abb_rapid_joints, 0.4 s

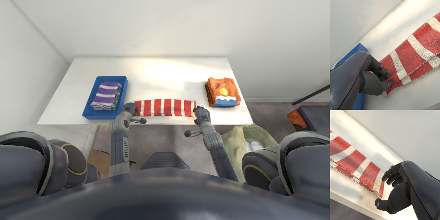R joints -12 -34 5 116 -15 -22 20, 386 -190 42, 41 1 -91, 91 0 41, 45, tips 15 17 124, 21 77 126, 4 76 125, -12 76 122, -28 79 109. L joints 36 -22 -26 110 4 -40 -17, 426 193 20, 24 1 -97, -97 0 -24, 3, tips 15 -36 125, 21 -55 127, 3 -53 127, -13 -48 122, -28 -52 109. Torso joints 624. Base. Head 0 62. Camera 95 -1 666, 47 0 -88, 0 -100 0
T_ROB_R: MoveAbsJ [-12.3,-33.8,5.0,115.9,-14.6,-22.4,20.3], vmax, fine, tool0;
T_ROB_R: g_MoveTo 44.6;
T_ROB_R: Set_thumb [14.9,17.0,124.5];
T_ROB_R: Set_index [21.1,76.8,125.7];
T_ROB_R: Set_middle [3.7,76.4,125.4];
T_ROB_R: Set_ring [-12.4,76.3,121.6];
T_ROB_R: Set_little [-27.6,78.9,109.2];
T_ROB_L: MoveAbsJ [35.8,-21.6,-25.9,109.9,3.9,-40.5,-17.4], vmax, fine, tool0;
T_ROB_L: g_MoveTo 2.9;
T_ROB_L: Set_thumb [14.6,-36.1,125.4];
T_ROB_L: Set_index [21.3,-54.5,126.8];
T_ROB_L: Set_middle [3.2,-53.4,126.7];
T_ROB_L: Set_ring [-12.6,-48.3,121.8];
T_ROB_L: Set_little [-27.6,-51.6,109.4];
Set_torso [624.2];
Set_base [0.0,0.0,0.0];
Set_head [-0.1,61.9];

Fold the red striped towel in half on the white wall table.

T_ROB_R: MoveAbsJ [-12.3,-33.7,5.0,115.9,-14.6,-22.4,20.3], vmax, fine, tool0;
T_ROB_R: g_MoveTo 44.7;
T_ROB_R: Set_thumb [14.9,16.7,124.8];
T_ROB_R: Set_index [21.1,76.8,125.9];
T_ROB_R: Set_middle [3.9,75.7,125.1];
T_ROB_R: Set_ring [-12.4,76.5,121.6];
T_ROB_R: Set_little [-27.6,78.1,109.3];
T_ROB_L: MoveAbsJ [35.6,-22.0,-25.5,109.8,4.2,-40.2,-17.9], vmax, fine, tool0;
T_ROB_L: g_MoveTo 0.0;
T_ROB_L: Set_thumb [16.5,-58.2,118.4];
T_ROB_L: Set_index [19.9,-41.0,122.1];
T_ROB_L: Set_middle [4.5,-45.5,123.8];
T_ROB_L: Set_ring [-12.5,-46.7,121.6];
T_ROB_L: Set_little [-27.1,-49.8,109.3];
